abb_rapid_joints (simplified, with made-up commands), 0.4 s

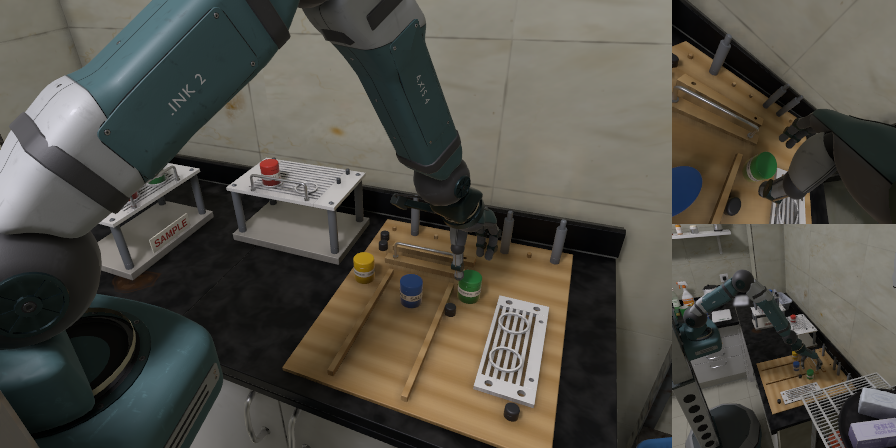R joints 37 50 101 -8 -7, 547 -348 89, -4 -6 -100, 86 -52 -1, 65, tips 15 7 124, 24 87 126, 6 86 126. Torso joints 712. Base. Camera -147 -313 601, 81 24 -53, 25 -97 -6
MoveAbsJ [36.6,50.0,101.5,-8.3,-6.8], v10, fine, tool0;
g_MoveTo 64.6;
Set_thumb [15.0,6.9,124.3];
Set_index [23.6,86.8,125.6];
Set_middle [6.3,86.3,125.5];
Set_torso [712.0];
Set_base [0.0,0.0,0.0];

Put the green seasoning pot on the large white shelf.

MoveAbsJ [36.7,52.5,100.2,-9.5,-6.9], v40, fine, tool0;
g_MoveTo 54.6;
Set_thumb [15.0,11.9,124.3];
Set_index [23.6,82.8,125.6];
Set_middle [6.3,81.3,125.5];
